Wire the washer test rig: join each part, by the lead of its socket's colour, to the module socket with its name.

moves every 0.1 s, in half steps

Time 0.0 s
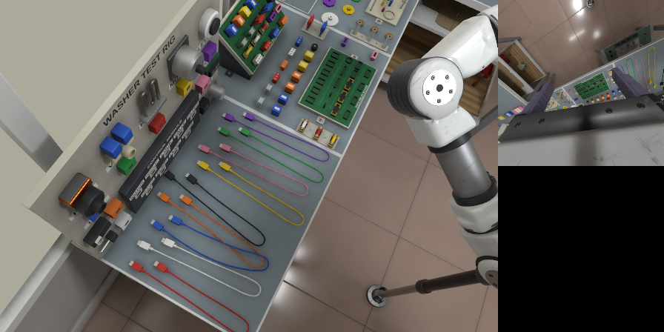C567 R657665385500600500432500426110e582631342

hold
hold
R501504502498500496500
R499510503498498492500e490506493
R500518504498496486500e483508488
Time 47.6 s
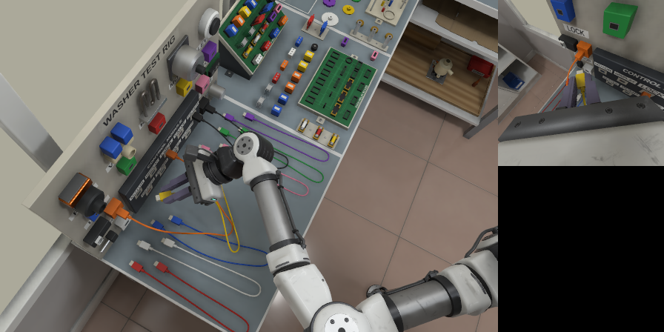C567 R473717320422558478473500596016e553674251

R485532500501538502500
R486536504500538500500
R485536507500538500500
R488538508502538499500
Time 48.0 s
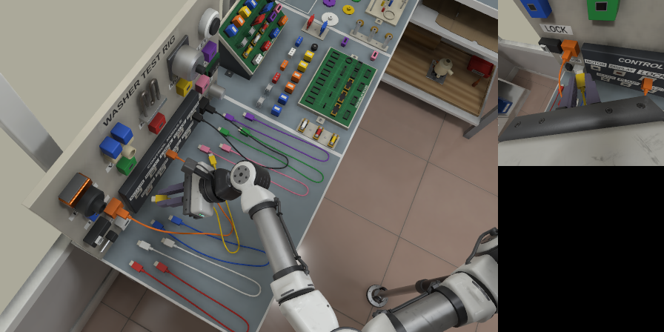C567 R470724321418557500500500600016e557677242

R488538508502538499500
R486538509500538500500
R486538509500538500500
R487538506500538500500
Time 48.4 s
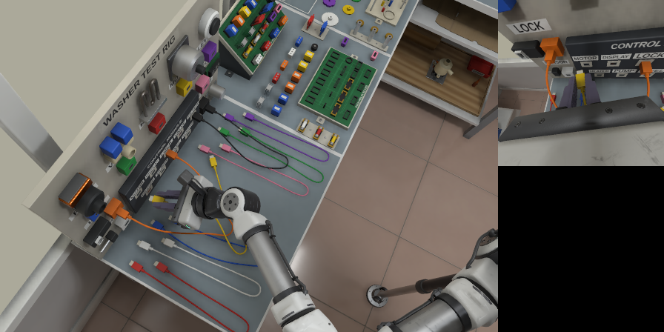C567 R467732323421558522526499596016e561680236

R485536507500538500500
R482534508500534500500
R475530514500522500500
R470528516
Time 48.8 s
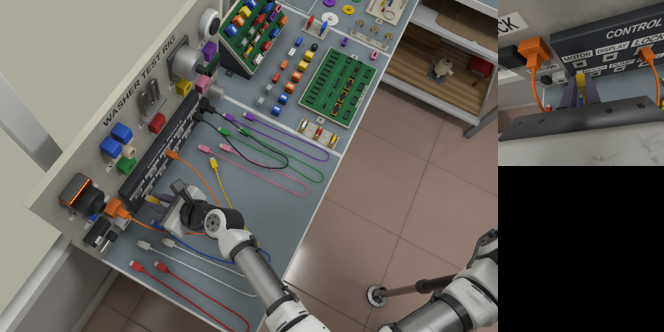C567 R463739325427557537545500589016e561679236

R479518512
hold
hold
hold
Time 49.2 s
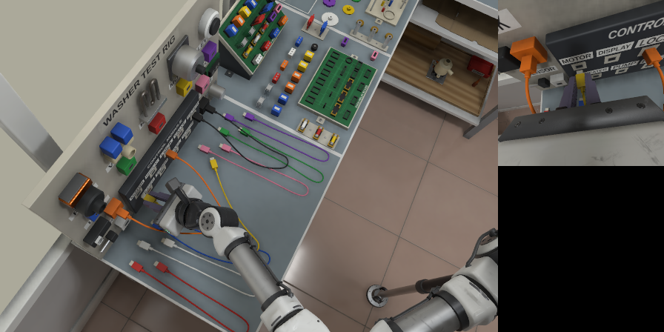C567 R461740326427557537545500589016e559680238

R493500503502500499500
R485498507
R485498509
R485498507
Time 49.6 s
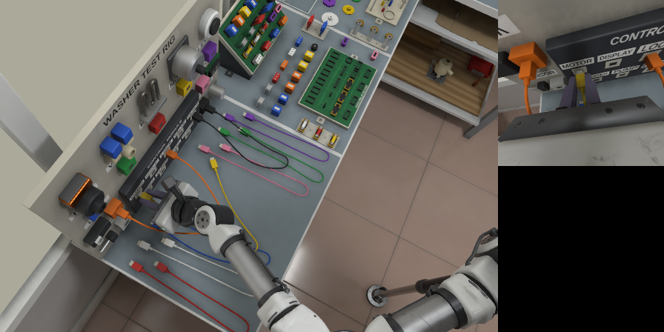C567 R459740327427558537545499589016e558680240

R487500506
R485498507
R484498508
R482498508
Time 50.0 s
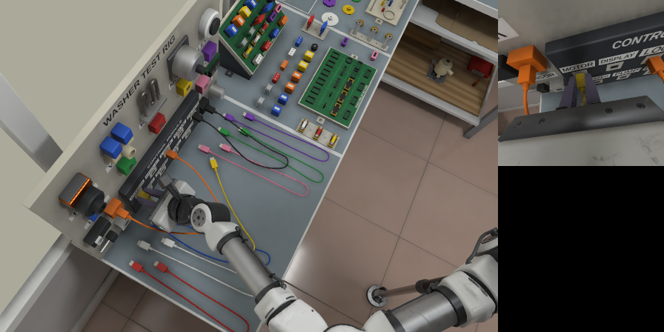C567 R457740328428558537545499589016e557679243

hold
hold
R496498502
R502498499
hold
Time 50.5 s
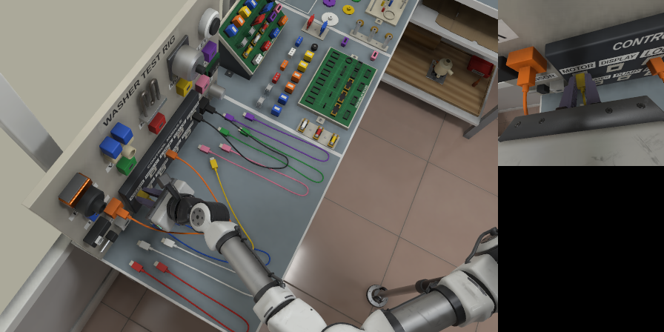C567 R457740328428558537545499589016e557679243

R502498499
hold
hold
R502498499501500502510
hold
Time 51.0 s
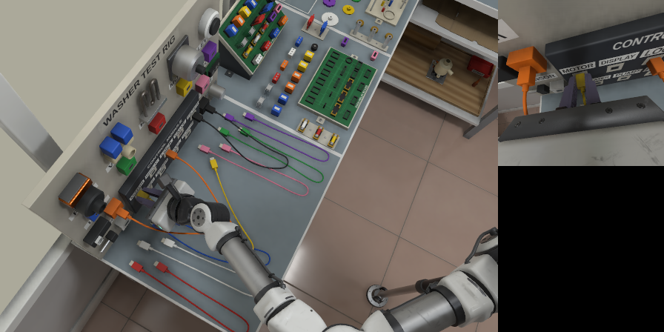C567 R457740328427557537545499589016e557680242

hold
hold
hold
hold
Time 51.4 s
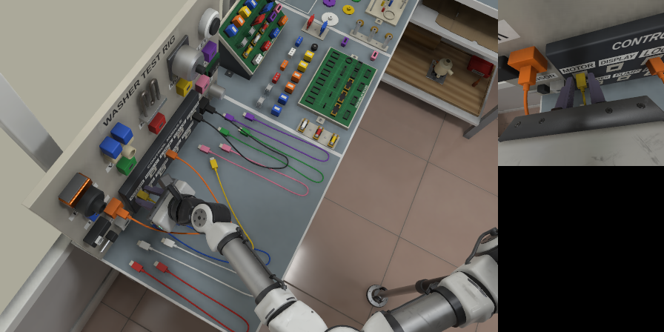C567 R457740328427557538545499589026e557680242

R513488494
R532462483
R549438473
R563424469
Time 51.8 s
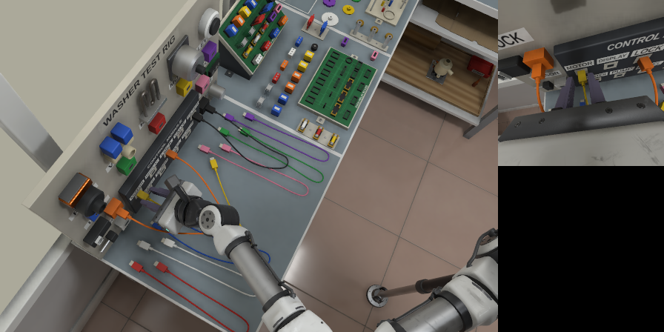C567 R463733325427557538545499589026e561675236

R576430478499502498507
R587446497499508498500
R597468519499514498500
R603486536500518500500
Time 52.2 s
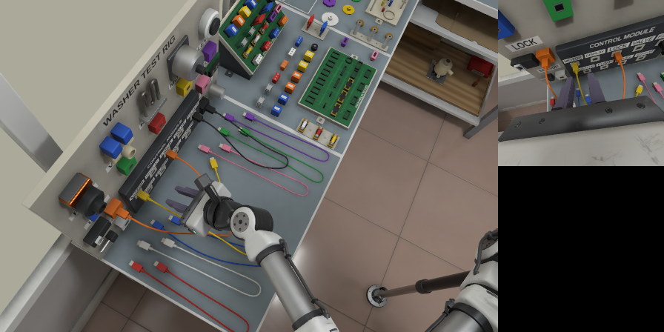C567 R480722323429557541549499587026e568666226

R603498547500520500500
R604502549500520500500
R602504549502522499500e513510485
R600510553502522499500e506518493
